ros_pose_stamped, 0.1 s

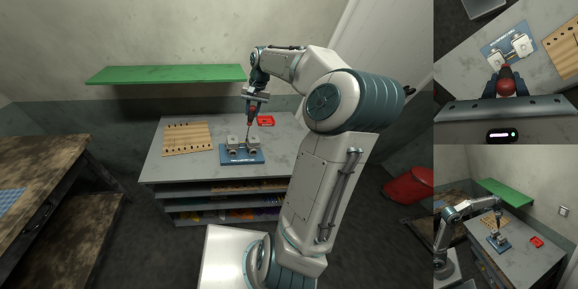R 579 77 298, 2 0 -100, 26 97 0, 31. Camera 3 161 672, 69 9 -72, 13 -99 0
pose: {position: {x: 0.5790, y: 0.0771, z: 0.2977}, orientation: {x: 0.130, y: 0.991, z: 0.000, w: 0.008}}
gripper: {position: 0.0309}

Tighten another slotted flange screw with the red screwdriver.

pose: {position: {x: 0.5792, y: 0.0761, z: 0.2986}, orientation: {x: -0.118, y: 0.993, z: 0.002, w: 0.008}}
gripper: {position: 0.0227}
